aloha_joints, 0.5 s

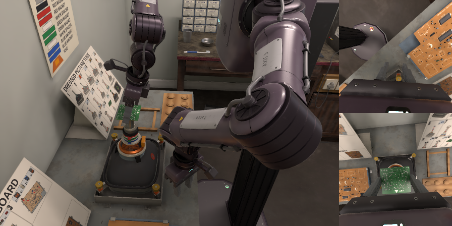R joints 101 -7 -112 93 -70 -5 14, 427 91 309, 26 -2 -97, -7 -100 0, 79. L joints 77 73 -127 126 -48 -29 -97, 254 283 159, 0 -1 -100, 76 66 0, 38. Torso joints 882. Base. Camera 322 775 834, -3 -79 -61, -100 3 2
[1.348, 1.281, -2.211, 2.191, -0.846, -0.509, -1.693, 0.34, 1.768, -0.126, -1.947, 1.619, -1.227, -0.081, 0.243, 0.72, 0.882, 0.000, 0.000, 0.000]

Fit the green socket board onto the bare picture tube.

[1.350, 1.279, -2.210, 2.186, -0.848, -0.503, -1.693, 0.34, 1.742, -0.135, -1.969, 1.598, -1.207, -0.099, 0.233, 0.63, 0.882, 0.000, 0.000, 0.000]
